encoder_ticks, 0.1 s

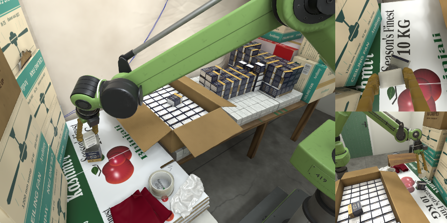R joints 40 52 122 -17 70 45, 739 -678 836, 7 -43 -90, -99 -14 -1, 45. Torso joints 186. Camera 823 -48 1359, -47 -65 -59, -81 58 1
2504,2636,3440,1853,2844,2562,45,186

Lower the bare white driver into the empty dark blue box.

2497,2673,3405,1798,2912,2754,38,186
